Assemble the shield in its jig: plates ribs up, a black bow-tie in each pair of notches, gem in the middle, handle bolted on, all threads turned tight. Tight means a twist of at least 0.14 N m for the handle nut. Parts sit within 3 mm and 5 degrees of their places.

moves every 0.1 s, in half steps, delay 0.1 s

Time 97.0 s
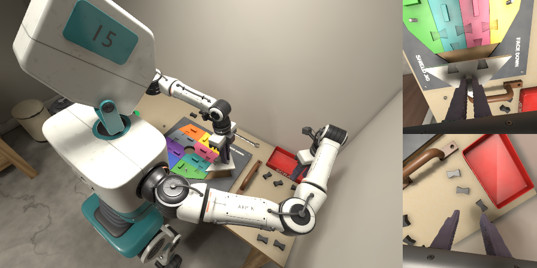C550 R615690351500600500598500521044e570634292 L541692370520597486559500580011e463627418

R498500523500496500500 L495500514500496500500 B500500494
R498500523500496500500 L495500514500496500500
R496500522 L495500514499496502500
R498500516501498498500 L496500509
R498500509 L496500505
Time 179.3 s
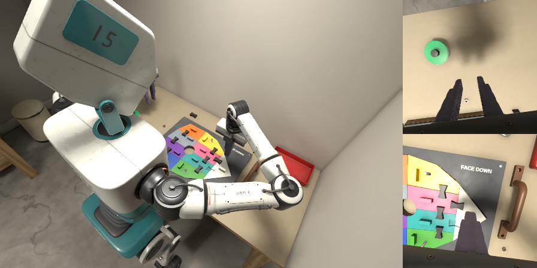C550 R546691378500600500582500442000e570637308 L449695466504600496558501582032e373628451

R599500427 L620522503496500492500
R599502427 L620522503498500493500
R601502425 L620522503499500492500
R601502425 L618522503499500492500e605512496
R597500427 L612524504498500493500e604512488
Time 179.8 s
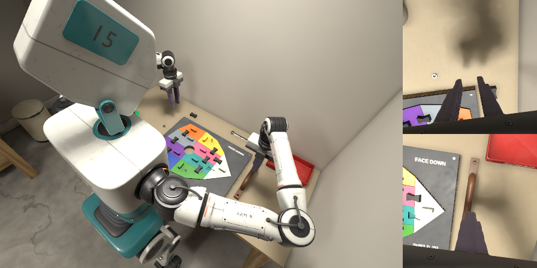C550 R574690358499600500582501442000e568636284 L482701466509599492558501582032e402630455

R589500434498498499500 L600526503498500493500
R570500450 L570528503499500494500
R544500468 L539526504501500496500
R519500484 L515518504
R505500496
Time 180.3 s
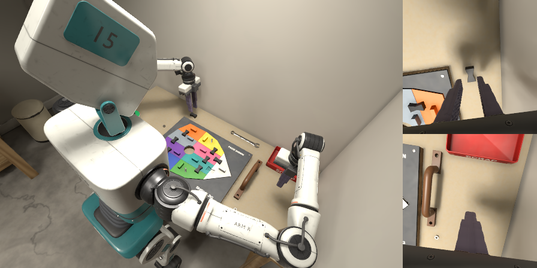C550 R594690343499600500582500443000e566635275 L504708466513599490558501582032e423635452

hold
R500500500
L499504502
L500522500
L498542499500502500500
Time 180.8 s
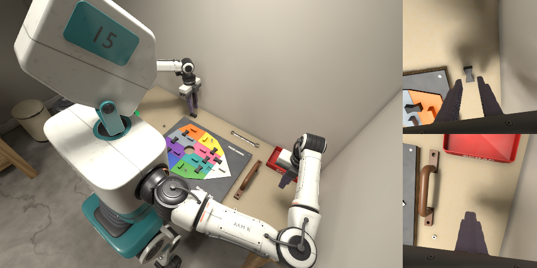C550 R595690342500600500582500443000e566635275 L504709467514599490558500582032e423635452

L500548497
L500542500500502500500
L500524500
hold
hold
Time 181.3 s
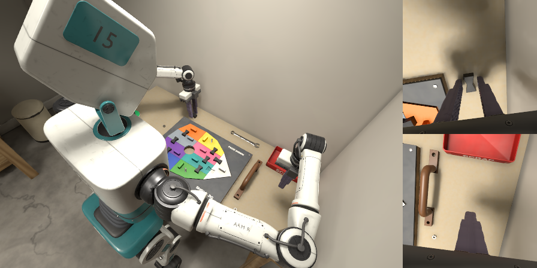C550 R595690342500600499582500443000e566635275 L504719466514599490559500581032e424641451

L500500500500500500468
hold
hold
hold
hold
hold
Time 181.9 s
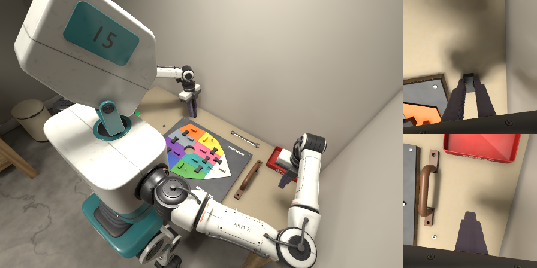C550 R595690342500600500582500443000e566635275 L504719466514599490559500581019e424641451

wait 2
L500478500
L502454494e498470503
L510430467
L516424435
L523450402
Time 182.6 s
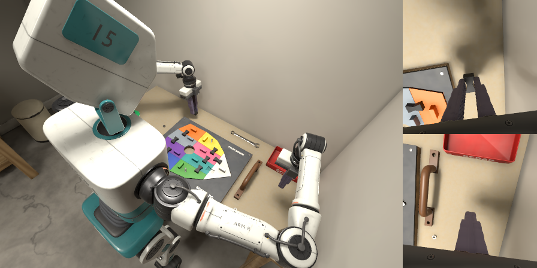C550 R595690342500600499582500443000e566635274 L506708461514598490559500581018e423635452

L530480380
L531496368e531490488
L532498367e543484482
Re501496498 L534500368
L533502370497498500500
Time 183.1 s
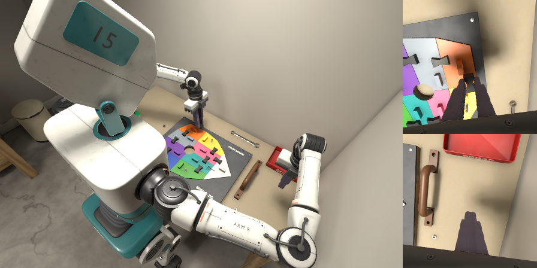C550 R595690342500600499582500443000e566635275 L514704428514599491559499581018e429630449

L533500370
L531502368
L533498370500500500500
L531500371
L531510378
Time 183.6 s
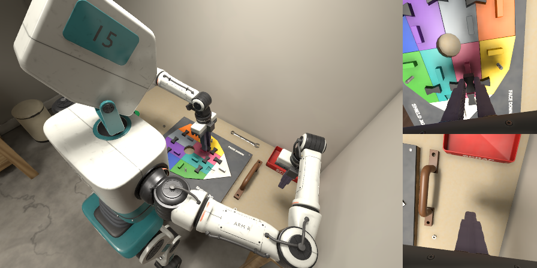C550 R595690342500600499582500443000e566634274 L522703393513599490558500581018e447629439

L527524393498498499500
L517536430e540514457
L508540466
L502526491
L500510497
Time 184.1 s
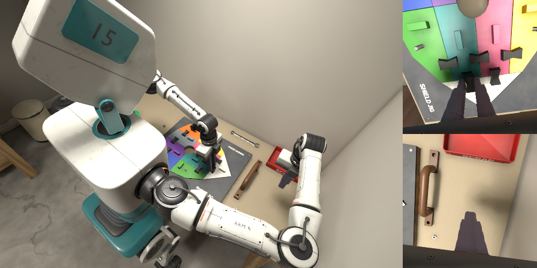C550 R595690342500600500582500443000e565633274 L527711372514599490558500582018e460632426

hold
hold
L497500500500502500500
L496500499
L497504498
L498508499
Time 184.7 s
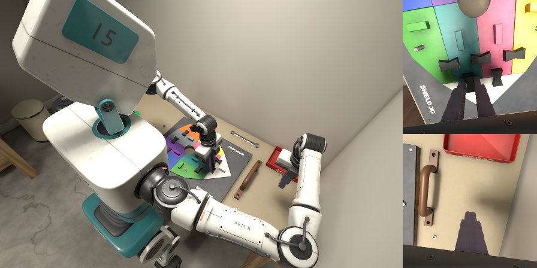C550 R595690342500600500582500443000e565633274 L527712372514598490558500581018e460633426

hold
L500502500
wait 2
L500506500
L500512500
L500522500
L503526500
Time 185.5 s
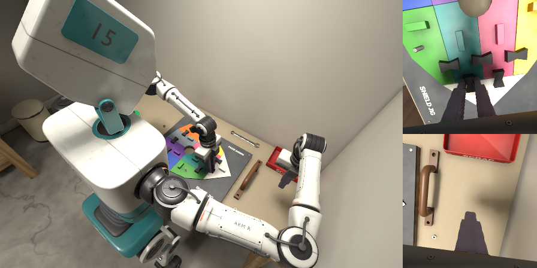C550 R595690342500600500582500443000e565633274 L527713372514598490558500581018e460634426

L502524501
L500522500
L500512500
L499502502
L499500502
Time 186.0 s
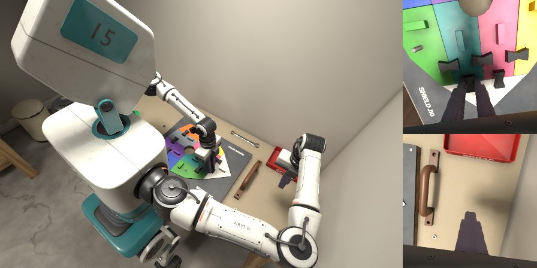C550 R595690342500600500582500443000e565633274 L527714372514598490558500581018e460635426

hold
hold
hold
L500500500500500500510
hold
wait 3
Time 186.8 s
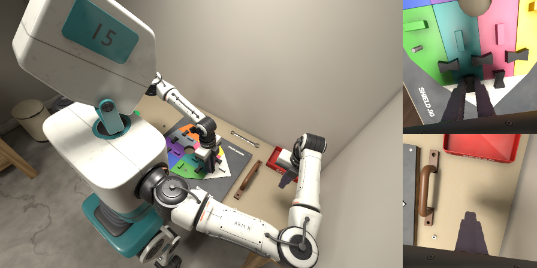C550 R595690342500600500582500443000e565633274 L527714372514598490558500581018e460635426

hold
L500496500
L500480500
L495460504
L472444521502500501500
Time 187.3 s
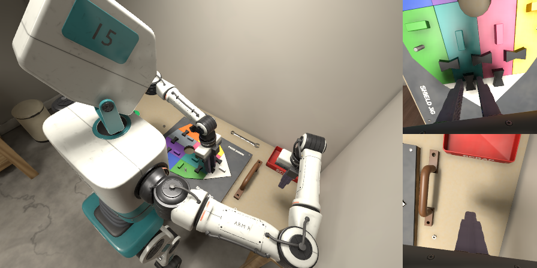C550 R595690342500600500582500443000e565633274 L527711372514598490558500581028e460634426

L448440543503500502514e454458548
L422460564502500504500e432462564
L408484576502500504500
L401498583502500504500
L398502583502500507500
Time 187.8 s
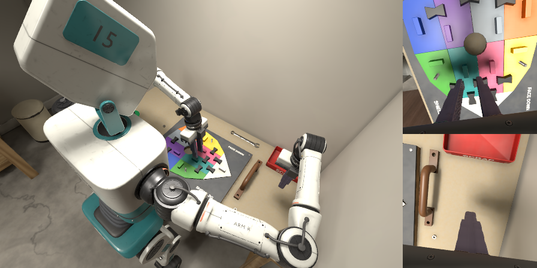C550 R595690342500600500582500443000e565634274 L508700387513599492558499581036e446625439

L399502582502500507500e396492552
L399502582502500507500
L397502581504500505500
L397502581504500505500
L399502582504500505500e380498513
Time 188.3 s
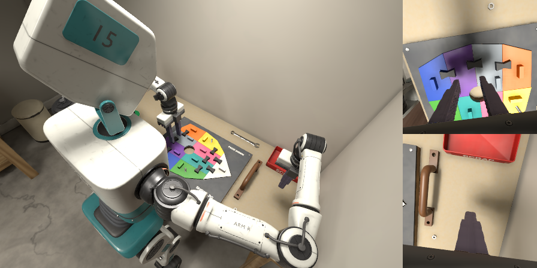C550 R595690342500600500582500443000e565634274 L481701409509599494558499581042e416625453

L399502585502500507500e375498504
L398502583502500507500
L399502582504500505500
L400502580504500505500
L399502582504500505500
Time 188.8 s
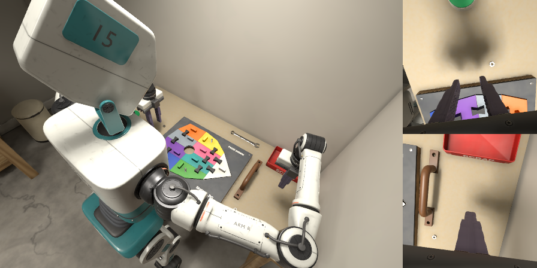C550 R595690342500600500582500443000e565634274 L454701431506600496558500581042e381626453

L399502582504500505500
L400502580505498506500
L404502578
L411506573504500505500
L434512555
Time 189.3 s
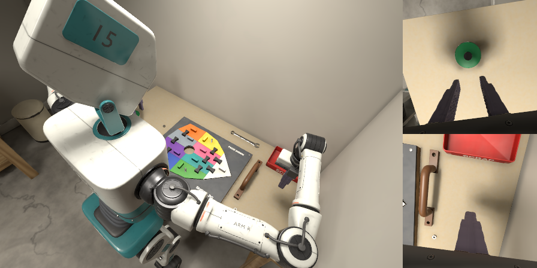C550 R595690342500600500582500443000e565634274 L427701452502600499557500582042e354630441

L462518534502500504500
L484512515
hold
L500500500
hold
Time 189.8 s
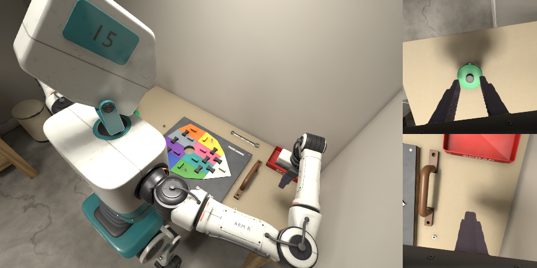C550 R595690342500600500582500443000e565634274 L419704459500600500558500582042e348632436

L502504501
L502522501
L501540498
L500544497
L500538500
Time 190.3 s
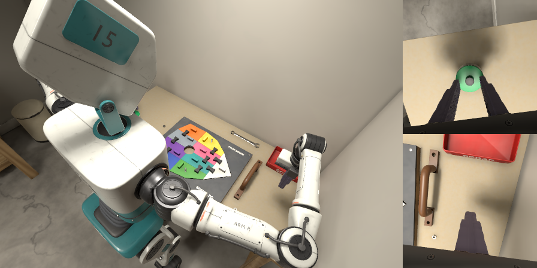C550 R595690342500600500582500443000e565634274 L420710459500600500558500582042e348633437

L500524500
hold
hold
L500498500500500500460
L500500500500500500460
L500500500500500500460
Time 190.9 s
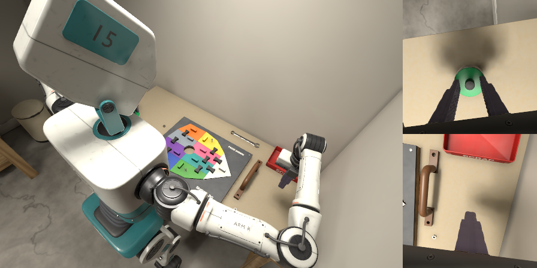C550 R595690342500600500582500443000e565634274 L420714459500600500558500582042e349633437

L500500500500500500463
hold
hold
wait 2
L500482500
L504460498
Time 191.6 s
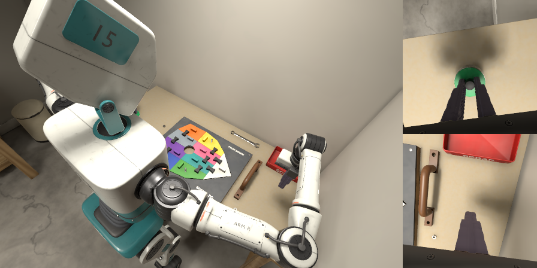C550 R595690342500600499582500443000e565634274 L420713459500600500558500582019e349633437

L520436487
Re501500498 L542426471e524478518
L569446451e550476537
L591476435e577474550
L601496428
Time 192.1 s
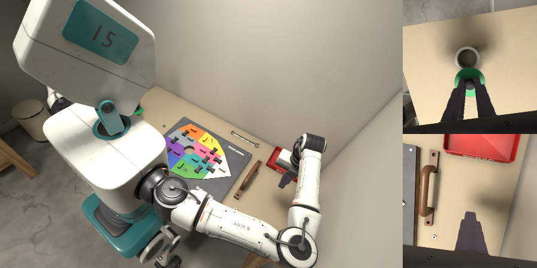C550 R595690342500600499582500443000e565634274 L431699451500600501558500582019e354629441

L602500427
L602500427
L602500427
L602500427e626486522
L602500427e627486510
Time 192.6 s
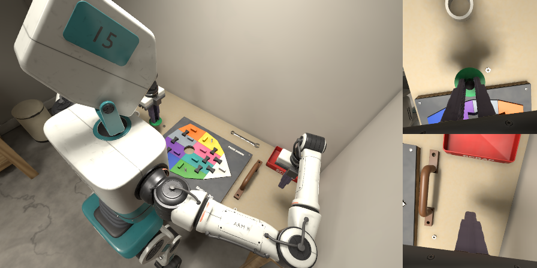C550 R595690342500600499582500443000e566635274 L458698431499600500558500582019e384624454

L602500427e630488497
L601500428e625494486
L601498428e625496473
L601502428e619500464
L593512432e604508461
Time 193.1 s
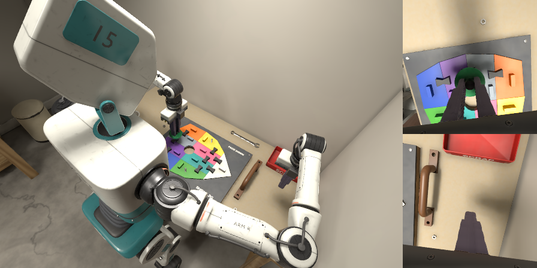C550 R595690342500600499582500443000e566634274 L486698411499600500557500582019e420622452

L580524443e587514460
L552534464
L526536485
L508524496
hold
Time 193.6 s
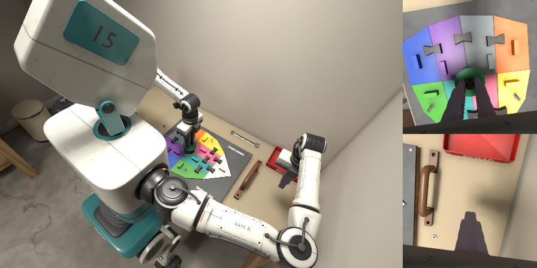C550 R595690342500600499582500443000e566634274 L501706400500600500558500582019e440625443

hold
hold
L497506500
L498514499
L498522499
L498526499
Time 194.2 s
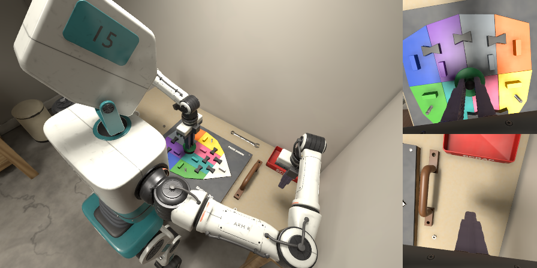C550 R595690342500600500582500443000e566634274 L501708400500600500558500582019e440627443

L500526500
L500522500
L500512500
hold
hold
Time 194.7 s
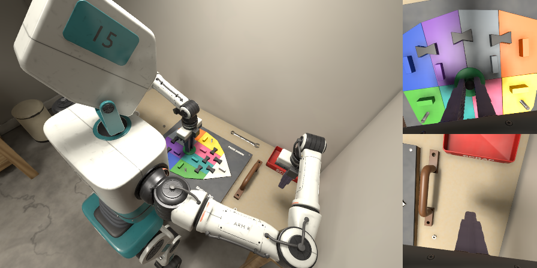C550 R595690342500600500582500443000e566634274 L501713400500600500558500582019e441630443

L500502500500500500517
hold
hold
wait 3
R494502508500500500540 L500490500
R482504524500500500540 L500468500
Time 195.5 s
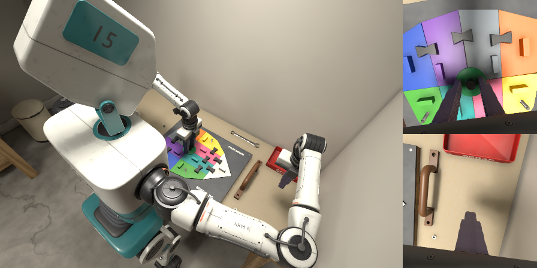C550 R595690342500600500582500443000e566634274 L501713400500600500558500582036e441630443

R464508548500500500540 L496436505500498500500
R447512575500500500540 L486404512500494500500e477444508
R433516590500500500528 L463402532500484500500
R429518595 L433428557500472500500
R441520579 L408462576499462502500
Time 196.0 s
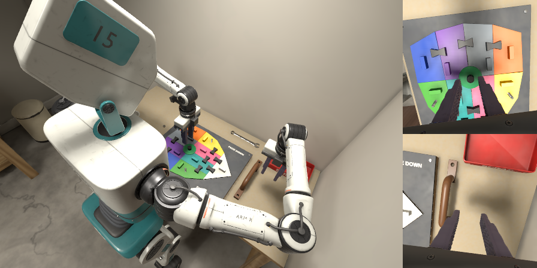C550 R584693357500600499582500443044e569636285 L497695403501600500553499585036e435620445

R461524553 L399486585499456502500e374492538
R479520524 L398498586499454502500e370498527
R492510507 L397502585500456503500e368504516
R499502502 L397502585500456503500
L399502585500456503500
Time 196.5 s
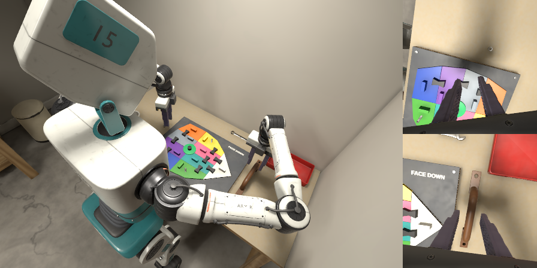C550 R574698369500600499582500443044e570639295 L471690425501600500516500599036e401618454

L413502573500464503500
L439502552502474501500
L466502529502484501500
L486502512
hold
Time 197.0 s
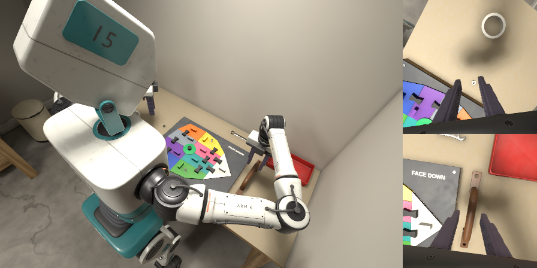C550 R574698370500600500582500443044e570639295 L451690442501600500487500599036e376622451

L499500502
hold
R503512500
R504534498500504500500
R504548498
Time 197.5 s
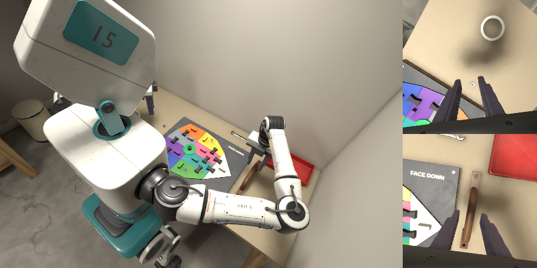C550 R575699370500600500582500442044e570639295 L451690442500600500486500599036e376622451

R503550500
R502536501
R500516500
hold
hold
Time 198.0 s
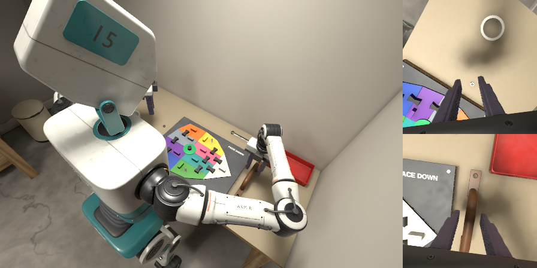C550 R575708369500600500581500441044e570642295 L451690442500600500487500599036e376622451

R500500500500500500460
R500500500500500500460
R500500500500500500460
hold
R500500500500500500468
hold
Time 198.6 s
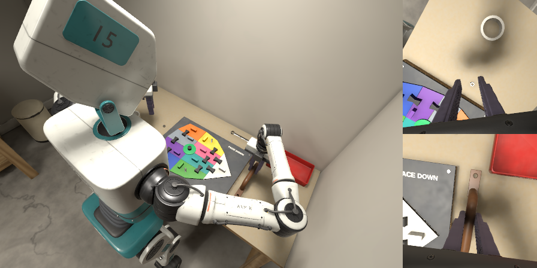C550 R575708369500600500581500441020e570642295 L451690442500600500487500599036e376622451

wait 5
R500480500
R496456502e502478497
R480424510
R458408519500500500500
R425430534
